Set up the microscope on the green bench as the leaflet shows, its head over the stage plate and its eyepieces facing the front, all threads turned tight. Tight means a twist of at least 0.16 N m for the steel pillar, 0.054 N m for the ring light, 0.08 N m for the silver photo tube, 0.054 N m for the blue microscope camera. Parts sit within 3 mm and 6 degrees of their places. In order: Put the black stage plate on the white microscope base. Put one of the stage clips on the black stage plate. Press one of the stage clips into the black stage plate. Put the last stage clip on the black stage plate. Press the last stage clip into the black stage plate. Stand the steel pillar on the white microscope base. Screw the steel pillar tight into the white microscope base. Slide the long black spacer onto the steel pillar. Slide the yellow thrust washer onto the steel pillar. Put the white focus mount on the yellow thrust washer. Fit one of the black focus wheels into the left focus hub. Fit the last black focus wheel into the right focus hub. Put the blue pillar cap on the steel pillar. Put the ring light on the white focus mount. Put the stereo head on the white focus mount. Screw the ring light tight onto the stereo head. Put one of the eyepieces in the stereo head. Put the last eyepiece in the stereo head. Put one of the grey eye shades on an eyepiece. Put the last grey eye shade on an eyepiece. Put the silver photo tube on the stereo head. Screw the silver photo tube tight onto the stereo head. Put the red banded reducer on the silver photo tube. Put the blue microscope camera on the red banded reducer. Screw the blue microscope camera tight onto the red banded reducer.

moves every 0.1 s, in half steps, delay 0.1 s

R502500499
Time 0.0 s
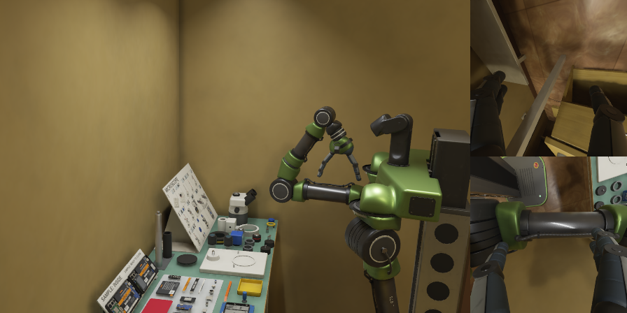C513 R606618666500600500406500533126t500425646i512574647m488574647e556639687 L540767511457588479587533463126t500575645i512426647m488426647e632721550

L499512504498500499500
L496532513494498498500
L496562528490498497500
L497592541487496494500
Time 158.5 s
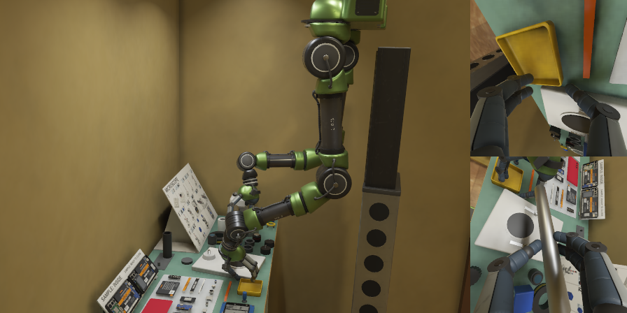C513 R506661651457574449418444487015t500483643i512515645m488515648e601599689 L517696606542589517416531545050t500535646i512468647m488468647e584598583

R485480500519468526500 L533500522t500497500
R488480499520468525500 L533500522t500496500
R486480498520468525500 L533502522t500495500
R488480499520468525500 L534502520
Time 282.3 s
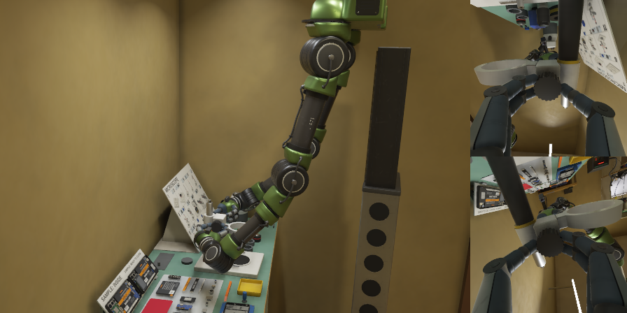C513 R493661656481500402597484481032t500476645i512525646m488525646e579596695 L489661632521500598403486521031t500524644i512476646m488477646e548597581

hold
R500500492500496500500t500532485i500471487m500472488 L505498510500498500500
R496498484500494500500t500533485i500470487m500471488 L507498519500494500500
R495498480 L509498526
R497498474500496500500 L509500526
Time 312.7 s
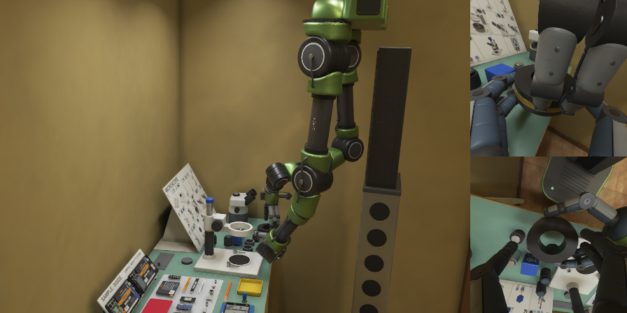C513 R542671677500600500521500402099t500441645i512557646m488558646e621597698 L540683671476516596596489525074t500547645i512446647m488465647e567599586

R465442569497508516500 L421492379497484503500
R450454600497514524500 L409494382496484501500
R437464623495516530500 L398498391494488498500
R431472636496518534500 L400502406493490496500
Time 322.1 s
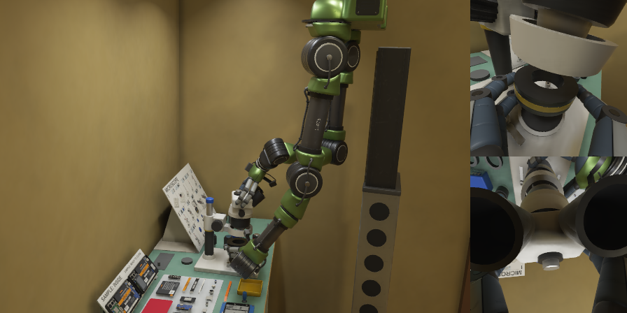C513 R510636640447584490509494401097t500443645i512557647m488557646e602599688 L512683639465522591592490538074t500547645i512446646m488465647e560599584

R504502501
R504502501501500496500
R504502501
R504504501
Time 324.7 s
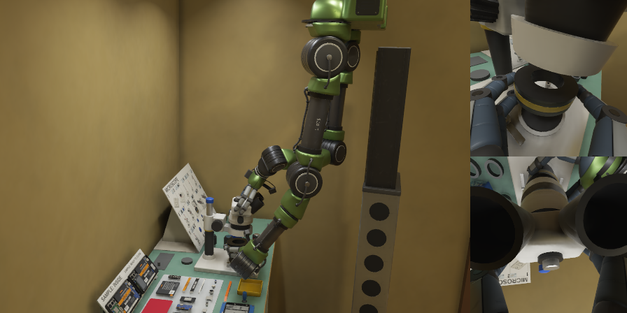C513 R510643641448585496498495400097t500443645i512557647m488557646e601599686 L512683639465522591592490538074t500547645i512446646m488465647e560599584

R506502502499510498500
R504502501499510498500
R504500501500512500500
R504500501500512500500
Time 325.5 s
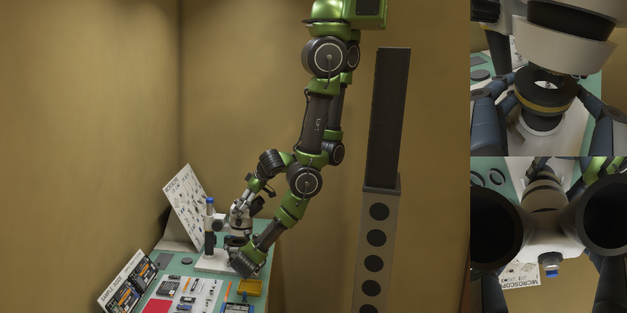C513 R510646642449586503486495401097t500443645i512557647m488557646e598599684 L512683639465522591592490538074t500547645i512446646m488465647e560599584

R504512501498508499500
R504514499498506499500
R504508499500504500500
hold
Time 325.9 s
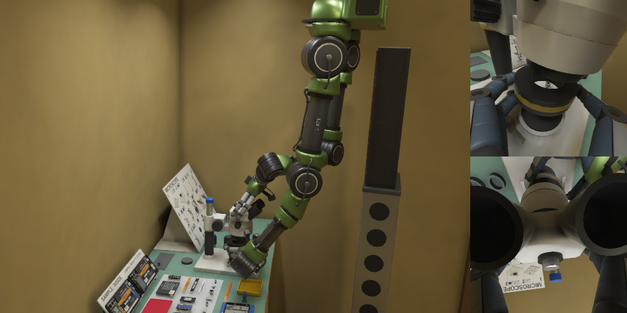C513 R510648642448585505482494402097t500443645i512557647m488557646e597599683 L512683639465522591592490538074t500547645i512446646m488465647e560599584

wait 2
R503500503
hold
L502498501502500501500
L503496503505500504500
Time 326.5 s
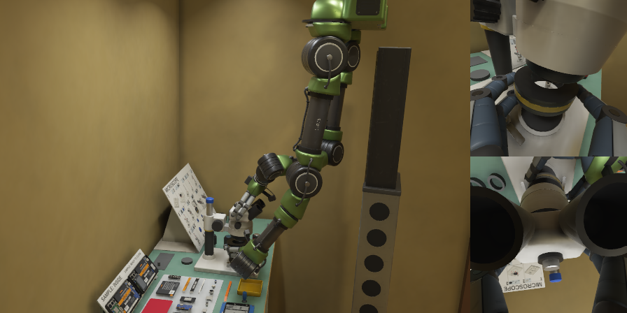C513 R510648642448586505482494402097t500443645i512557646m488557646e597599683 L512683639465522591592490538074t500547645i512446646m488465647e559599584

L505494504507500504500
L505494506509500505500
L505494506510500503500
L505494506512500503500
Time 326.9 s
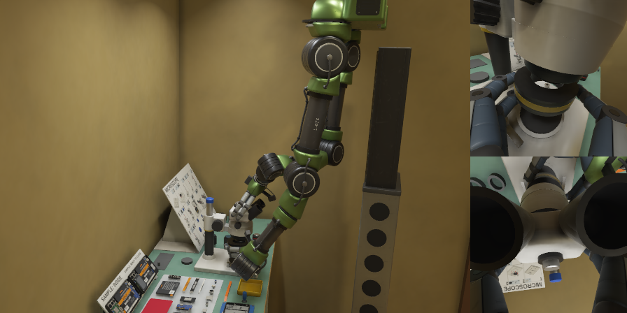C513 R510648642448586505482494402097t500443645i512557646m488557646e597599683 L512682640465516592592490537074t500547645i512446646m488465647e555598584

R504500501
hold
L504498501501502502500
L504498501
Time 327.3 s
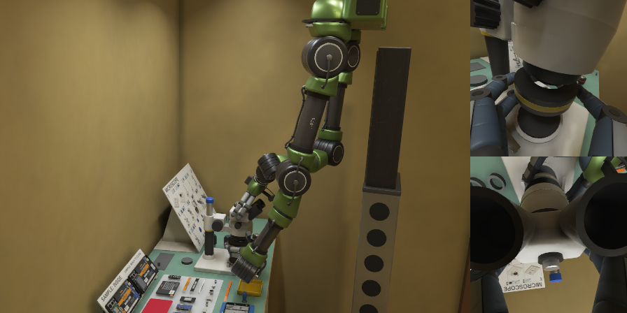C513 R510648642448586505482494402097t500443645i512557646m488557646e597599683 L512682640464513593592490537074t500547645i512446646m488465647e550597584

hold
L502498501500500500500
hold
hold
hold
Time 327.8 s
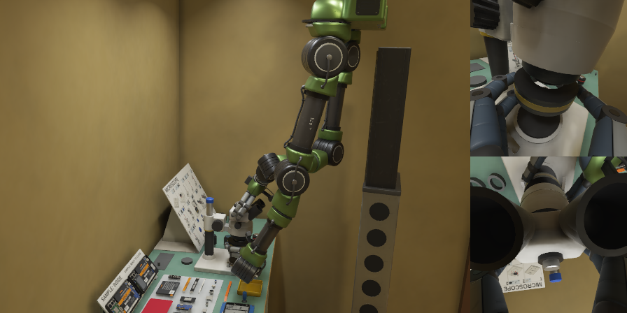C513 R510648642448586505482494402097t500443645i512557646m488557646e597599683 L512682640465512593593490536074t500547645i512446646m488465647e550597584

L504498501
hold
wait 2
L503498503
L503496503
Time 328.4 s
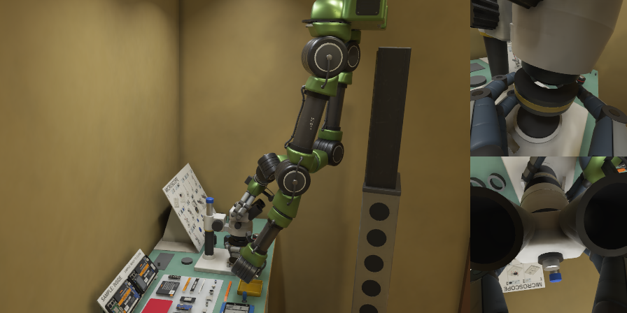C513 R510648642448586505482494402097t500443645i512557646m488557646e597599683 L513682640465512593593490536074t500547645i512446646m488465647e551597584

L503492503498500499500
L502490501
L502486501
L502484501
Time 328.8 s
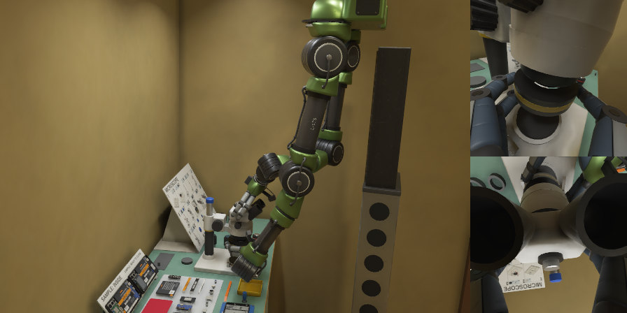C513 R510648642448586505482494402097t500443645i512557646m488557646e597599683 L513681641465513593593490536074t500547645i512446646m488465647e556598584

L502484501
L504486501499496502500
L505490504501478502500
L507494506501458502500
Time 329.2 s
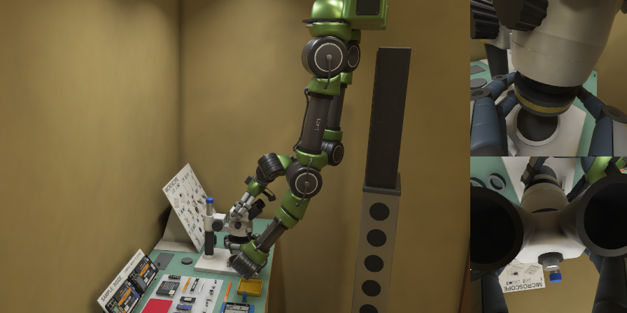C513 R510648642448586505482494402097t500443645i512557646m488557646e597599683 L513678640464513592592490537074t500547645i512446647m488465647e563599584

L508496509502442501500
L508496509502440501500
L507500504502456501500
L504502501
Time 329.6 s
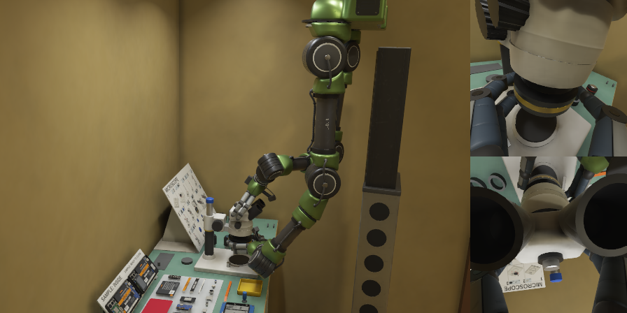C513 R510648642448585505482494402097t500443645i512557646m488557646e597599683 L513678641436513576575489566074t500546645i512446647m488465646e579599583

Lm500502500
L502502499500498500500i500525499m500502499
hold
hold
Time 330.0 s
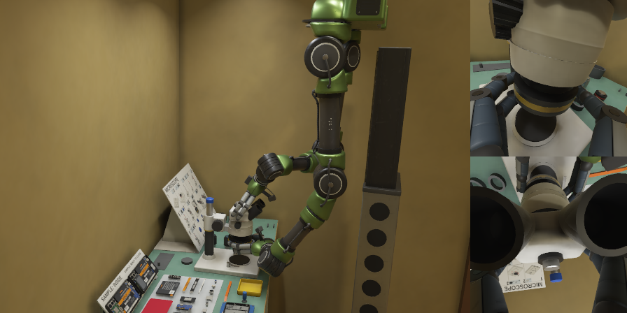C513 R510648642448586505481494402097t500443645i512557646m488557646e597599683 L513679641433512573573489568073t500547645i512446647m488466646e580599583

hold
L502500501t500492500i500512501
L502498501t500500499i500500501m500500501
Lt500501500i500499500m500498500
Lt500502500i500498500m500497500
Lt500503501i500497500m500496500
L502496499498500501500t500507500i500492500m500487500
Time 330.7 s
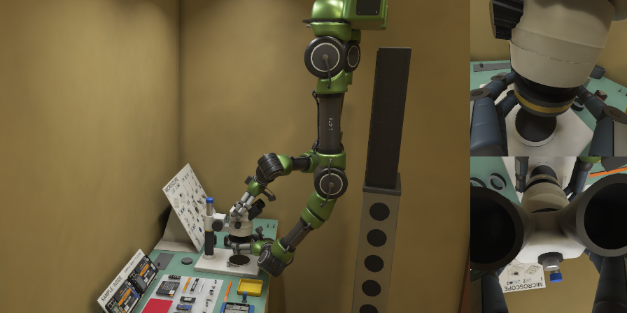C513 R510648642448586505481494402097t500443645i512557646m488557646e597599683 L513679641433512573572489568078t500549645i512444647m488464646e580599583

L500492492488502507500t500515500i500485500m500473500
L502488480478504512500t500513500i500489500m500476500
L511488453480506513500i500496500m500485500
L527492429487508509500i500503500
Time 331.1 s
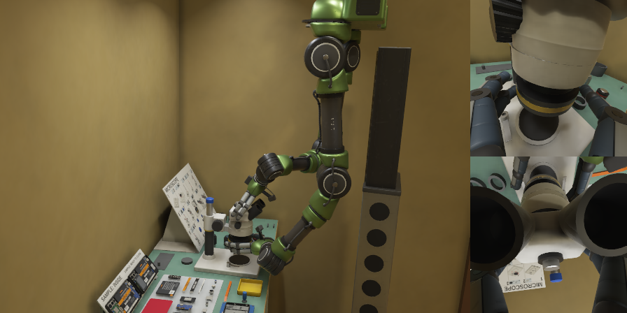C513 R510648642448586505481494402097t500443645i512557646m488557646e597599683 L513677639433515573574498567111t500563645i512430647m488440647e586598584

L522498409495510503500i500506500
L490498391498512501500i500505500
L445498388500514500500
L396496407500514500500
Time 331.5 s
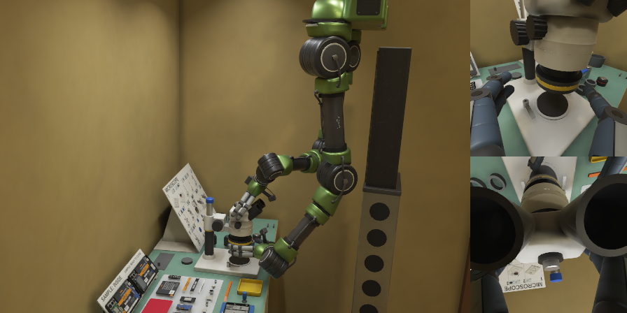C513 R510648642448585505482494402097t500443645i512557646m488557646e597599683 L513677622438516577578502562110t500564645i512437647m488437647e580598590

L366496451500516500500
L354496514500516500500
L377496556500514500500
L435496558
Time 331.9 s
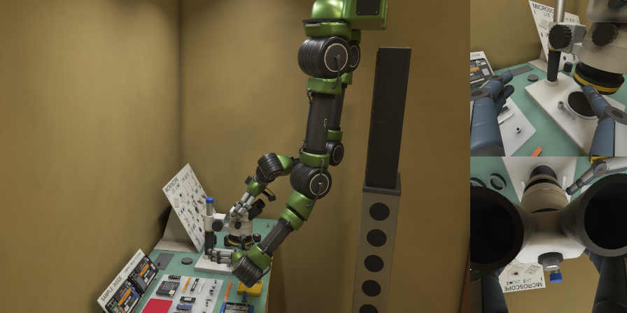C513 R510648642449586505481495402097t500443645i512557646m488557646e597599683 L490677619445516582583502555110t500564645i512437647m488437647e555598580

L493496531
L535498495500498500500
L551498475500494500500
L558500471500492500500
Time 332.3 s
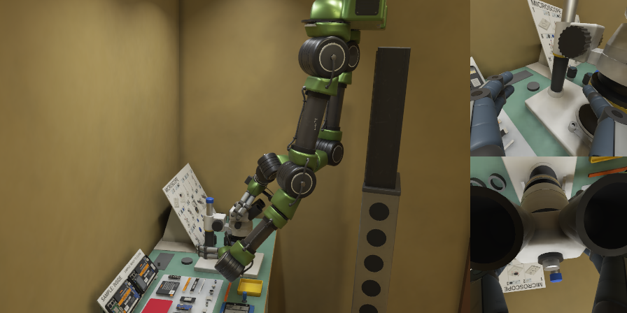C513 R510648642448586505482494402097t500443645i512557646m488557646e597599683 L490676622446516583584502554109t500563646i512437647m488437647e557598581

L561500478500492500500
L563500491500492500500
L566500503500492500500t500504499
L566500515500492500500
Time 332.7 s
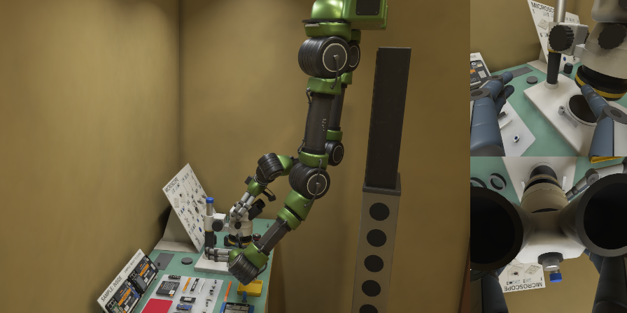C513 R510648642448586505482495402097t500443645i512557647m488557646e597599683 L501677618442516580581502558107t500561646i512437647m488437647e568599584

L561500526500492500500t500505499
L554500537500492500500t500504499
L544500542500492500500t500502500
L536500548502492501500t500501500
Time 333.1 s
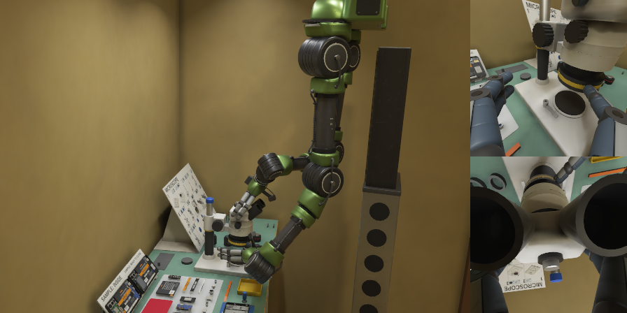C513 R510648642448586505482495402097t500443645i512557647m488557646e597599683 L509677622439516578579502561112t500566645i512437647m488437647e579599588

L524500553502492501500t500499500
L513500554502492501500t500498500
L501498554500492500500
L489498551500492500500t500497501
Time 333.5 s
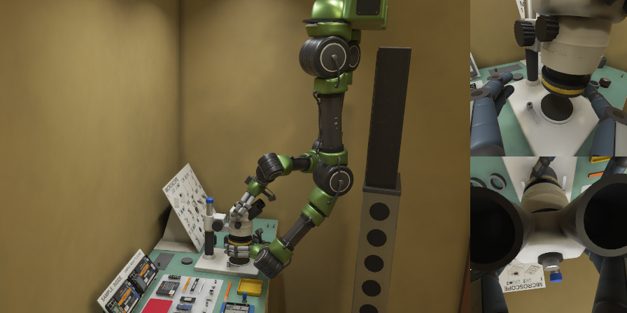C513 R510648642448586505482495402097t500443645i512557647m488557646e597599683 L513677632436516575576501565112t500566645i512437647m488437647e585598587

L489498545500492500500
L500498535t500496501
L515500513499498502500t500496501
L531500472499504502500
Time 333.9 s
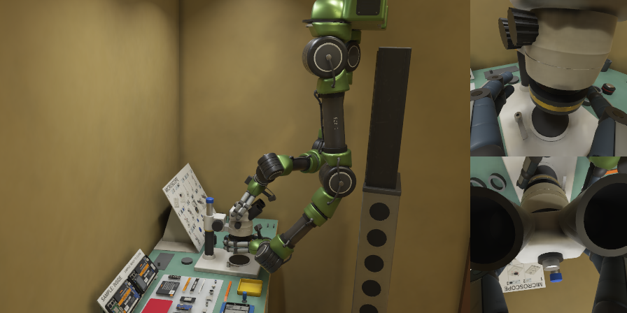C513 R510648642448586505481495402097t500443645i512557647m488557646e597599683 L512677638433516573574501568109t500563646i512437647m488437647e586598584

L538500434499508502500t500501500
L517498405500512500500t500501500
L481498386501514498500
L429498392501514498500
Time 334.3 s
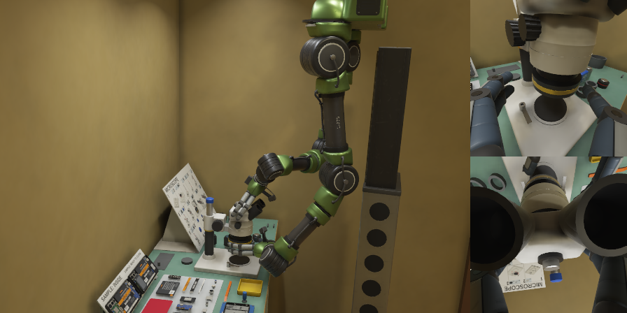C513 R510648642448585505481494402097t500443645i512557647m488557646e597599683 L516677628436516576577502564110t500564646i512437647m488437647e583598590

L387498415500516500500
L361496470498516499500
L356496531498516499500
L395496559498512499500
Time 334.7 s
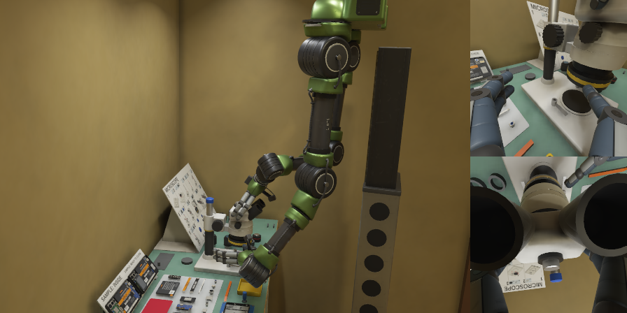C513 R510648642449586505481495402097t500443645i512557647m488557646e597599683 L497677616443516581582502557110t500564646i512437647m488437647e559599581

L454496551
L510498517500500500500
L539498488500496500500
L540498478
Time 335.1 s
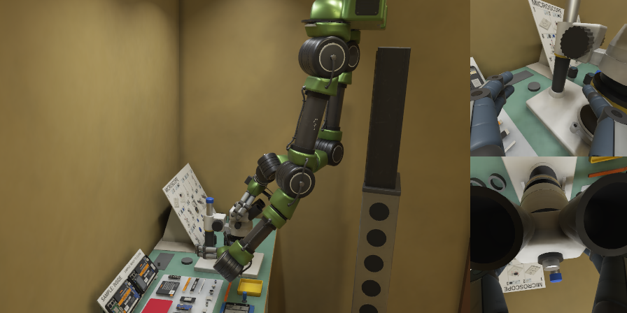C513 R510648642449586505482494402097t500443645i512557647m488557646e597599683 L489676623446516583584502554109t500563646i512437647m488437647e555598581

L528498483
Lt500503499
hold
Lt500503499
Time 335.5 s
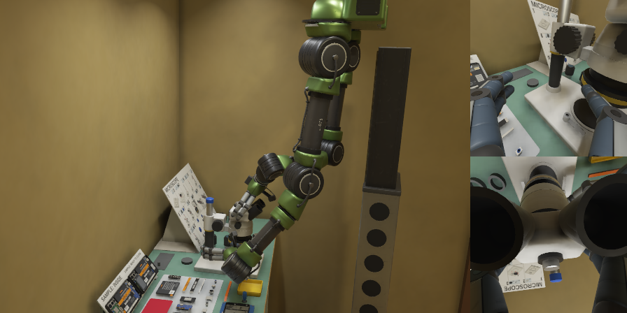C513 R510648642448586505482495402097t500443645i512557647m488557646e597599683 L493676620445516582583502555108t500562646i512437647m488437647e559599581

Lt500503499
L508500500500498500500t500504499
L524500495500496500500
L545500490500494500500
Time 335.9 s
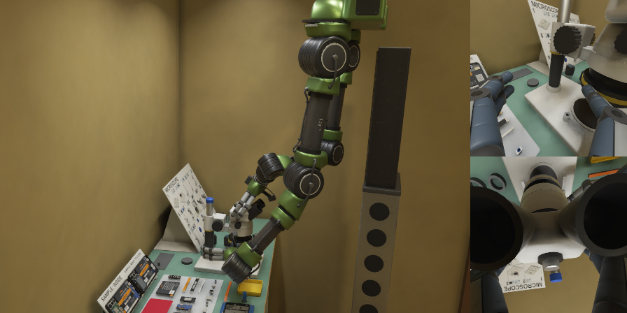C513 R510648642449586505482495402097t500443645i512557647m488557646e597599683 L493676620445516582583502556108t500563646i512437647m488437647e560599581

L559500492500494500500
L566500501500492500500t500505499
Rt500545494i500465497 L565500513500492500500t500506499
L562500522500492500500
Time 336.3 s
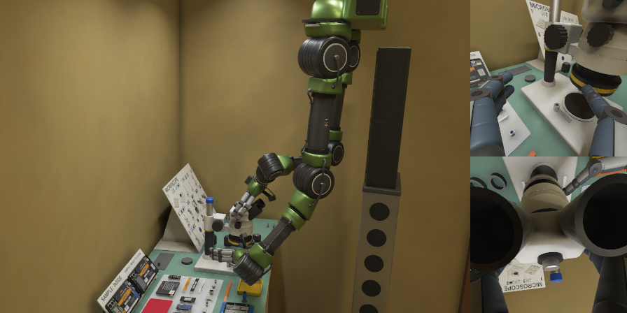C513 R510648642448586505482495402097t500443645i512557647m488557646e597599683 L504677619442516579581502559112t500566645i512437647m488437647e570599585

L555500533500492500500
L547500541500492500500t500500499
L536500548502492501500t500497500
L527500552502492501500
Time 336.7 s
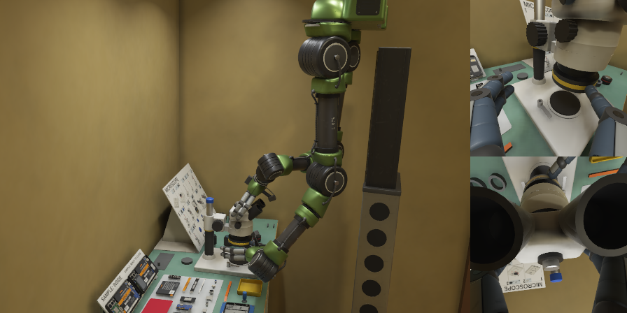C513 R510648642448586505482495402097t500443645i512557646m488557646e597599683 L511677625439516577578501562112t500567645i512437647m488437647e580599589

L516500553500492500500t500497501
L503498553499492502500t500497501
L493498552500492500500
L488498549500492500500
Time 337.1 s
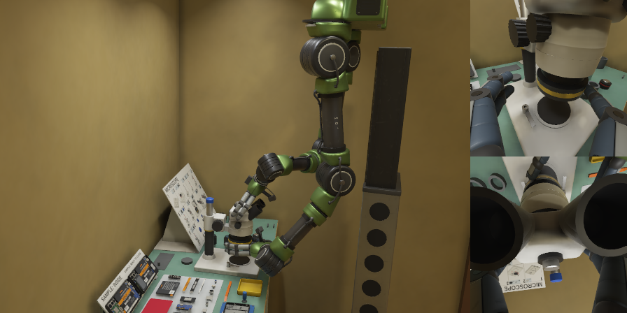C513 R510648642448586505482495402097t500443645i512557646m488557646e597599683 L512677634435516574576502565111t500565645i512437647m488437647e585598586

L497498539500494500500t500497501
L511500520
L529500479499502502500
L538500440499508502500t500501500
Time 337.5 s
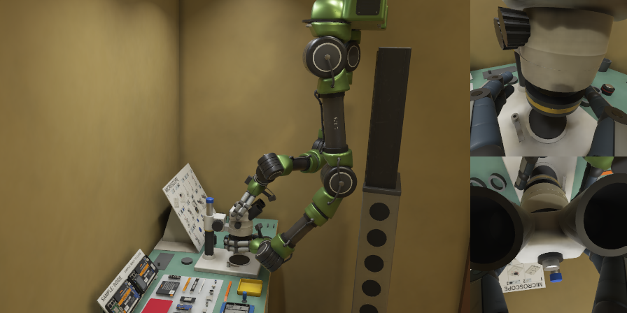C513 R510648642449586505481495402097t500443645i512557646m488557646e597599683 L514677636434516573574502567109t500563646i512437647m488437647e587597584

L524500409500510500500
L488500390500512500500
L441498389501514498500
L393496409500516500500
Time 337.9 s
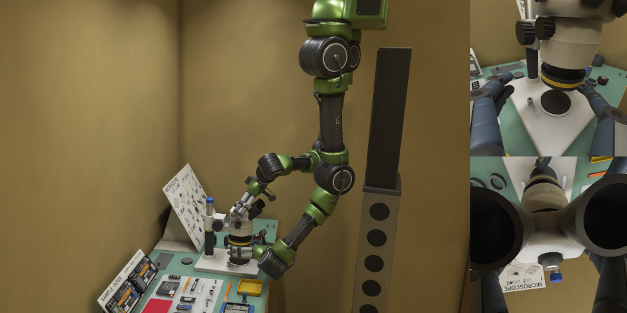C513 R510648642448586505482494402097t500443645i512557646m488557646e597599683 L512677621438516577578502562110t500564646i512437647m488437647e580599589

L365496456500516500500
L355496518500516500500
L384496556498514499500
L443496554
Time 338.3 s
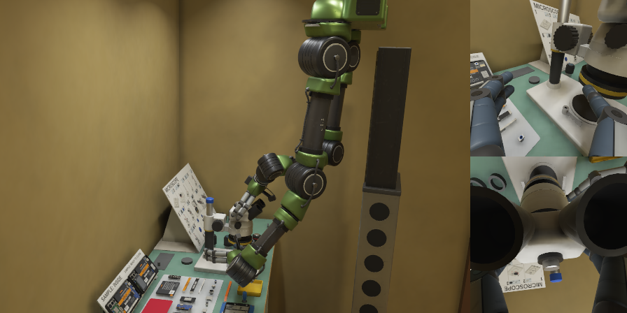C513 R510648642449586505481495402097t500443645i512557646m488557646e597599683 L490677619445516582584502555110t500564646i512437647m488437647e555598580

L498498527498502499500
L535498494500496500500
L549498475500494500500
L556500471500494500500
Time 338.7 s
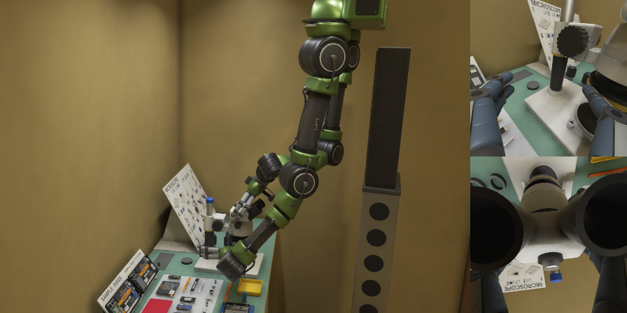C513 R510648642448586505482495402097t500443645i512557646m488557646e597599683 L492676620445517582583502555108t500562646i512437647m488437647e557598581

L562500479502492501500
L565500492502492501500t500503499
L565500504500492500500
R502500499498500499500 L564500517500492500500t500505499
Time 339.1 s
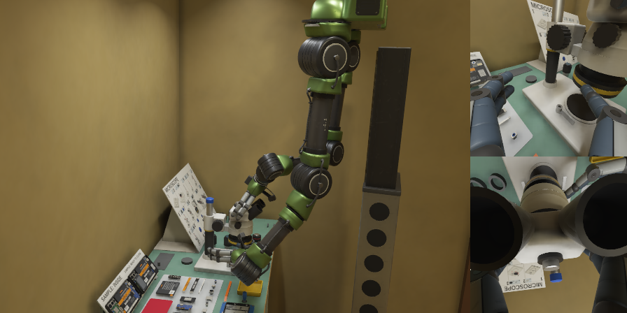C513 R510648642449586505482495402097t500442645i512557646m488557646e597599683 L501677618442516580581502558107t500561646i512437647m488437647e568599584

R502500499 L559500526500492500500t500505499
L552500536500492500500
L543500544500492500500
L534500549500492500500
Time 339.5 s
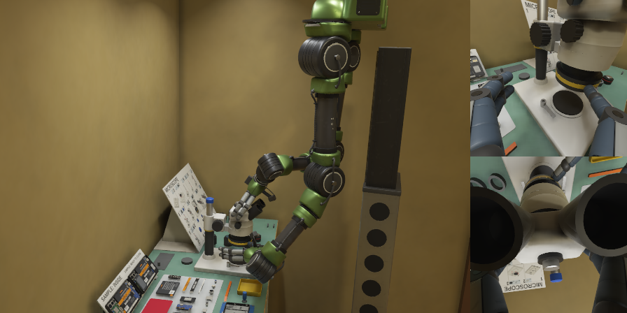C513 R510648642448586505482494402097t500443645i512557646m488557646e597599683 L510677623439516578579502561112t500566645i512437647m488437647e579599588

L522500552502490501500
L512498553t500499500
L501498554500492500500t500498500
L489498551500492500500t500497501
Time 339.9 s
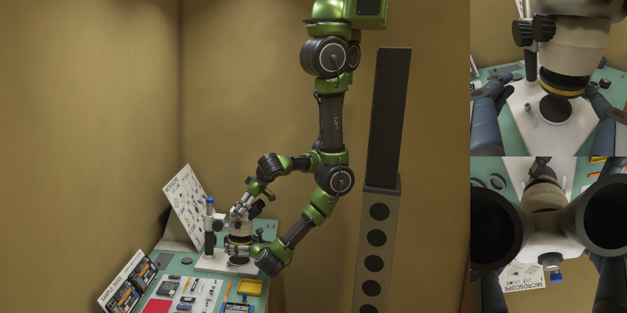C513 R510648642448586505481494402097t500443645i512557646m488557646e597599683 L512677632436516575576501565112t500567645i512437647m488437647e585598587

L489498545500492500500
L501498534t500497501
L518500509499500502500
L532500468499504502500
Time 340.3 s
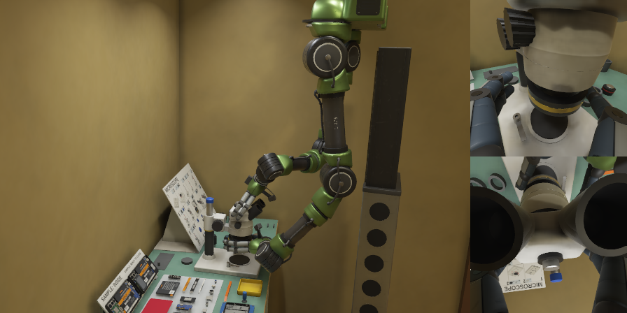C513 R510648642448586505481494402097t500443645i512557646m488557646e597599683 L512677638433516573574501567110t500564646i512437647m488437647e587598584

L539500432499508502500
L513500404500510500500
L479500386501514498500
L462498401
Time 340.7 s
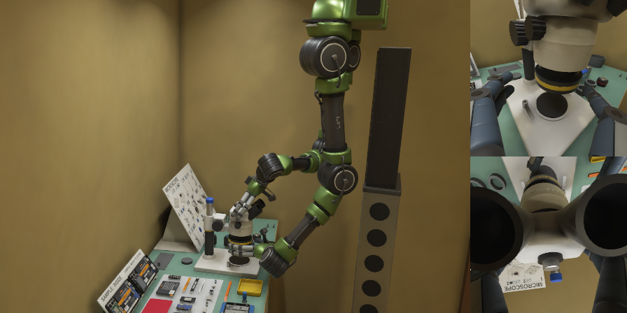C513 R510648642448586505481494402097t500443645i512557646m488557646e597599683 L513677622438516577578502563110t500564646i512437647m488437647e583598590

L471498435
hold
L498498493500502500500
L502498501
